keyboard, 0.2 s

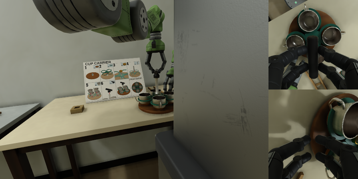R 201 230 742, -34 89 -31, -65 -45 -61, 7, tips 19 -11 147, 18 11 147, -18 11 147, -18 -12 147. L 109 81 660, 0 100 0, -96 0 28, 15, tips 19 14 146, 18 -17 147, -18 -15 146, -18 16 146. Base. Camera 1080, -2 26 97, 100 8 0

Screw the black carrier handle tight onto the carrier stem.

L> f1 e22 x15 thumb 0 -13 -9 index 0 16 -14 middle 0 16 -13 ring 0 -17 -13
